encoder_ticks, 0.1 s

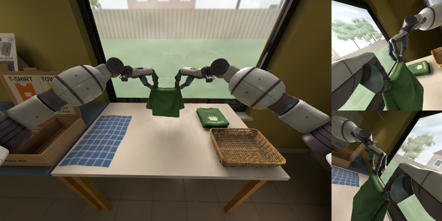R joints 103 42 -62 87 101 -42 -25, 891 -78 307, 28 43 -86, 47 72 51, 0, tips 17 46 153, 25 65 155, 5 64 154. L joints 106 41 -65 83 106 -42 -29, 902 69 303, 26 -43 -87, -46 74 -50, 1, tips 19 -43 154, 25 -65 155, 6 -64 155. Torso joints 412. Base. Head 0 35. Camera 233 0 581, 82 0 -57, 0 -100 0
3219,2531,1347,3034,3200,1569,1758,0,17,46,153,25,65,155,5,64,154,3251,2515,1303,2996,3252,1569,1714,1,19,-43,154,25,-65,155,6,-64,155,412,0,0,2048,2048,2445

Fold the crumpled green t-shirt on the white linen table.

3218,2515,1353,3002,3209,1560,1735,0,25,75,142,29,43,146,6,57,150,3249,2497,1310,2963,3259,1560,1692,0,24,-73,143,29,-43,147,7,-56,150,412,0,0,2048,2047,2445
